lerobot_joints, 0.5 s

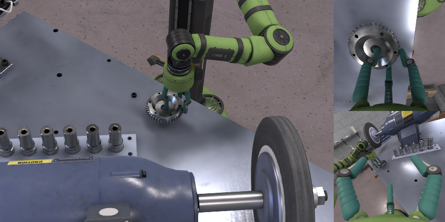R joints 5 25 19 142 -92 70 -28, 410 -128 239, 54 84 -7, 84 -53 12, 102. L joints 50 57 -44 111 75 -108 153, 436 293 42, -1 0 -100, -94 -34 1, 49. Torso joints 738. Camera 1310 812 1237, -54 -34 -77, -56 82 3
{"right_j1.pos": 5.4, "right_j2.pos": 25.2, "right_j3.pos": 18.7, "right_j4.pos": 142.0, "right_j5.pos": -92.3, "right_j6.pos": 69.8, "right_j7.pos": -28.0, "right_grip.pos": 100, "left_j1.pos": 50.5, "left_j2.pos": 57.1, "left_j3.pos": -44.1, "left_j4.pos": 111.2, "left_j5.pos": 74.5, "left_j6.pos": -107.7, "left_j7.pos": 153.4, "left_grip.pos": 48, "t1.pos": 737.8}

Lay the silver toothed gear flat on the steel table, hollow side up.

{"right_j1.pos": 5.0, "right_j2.pos": 25.1, "right_j3.pos": 18.9, "right_j4.pos": 142.1, "right_j5.pos": -92.1, "right_j6.pos": 69.8, "right_j7.pos": -28.4, "right_grip.pos": 100, "left_j1.pos": 54.2, "left_j2.pos": 57.0, "left_j3.pos": -45.6, "left_j4.pos": 111.6, "left_j5.pos": 76.9, "left_j6.pos": -108.6, "left_j7.pos": 155.1, "left_grip.pos": 38, "t1.pos": 739.1}
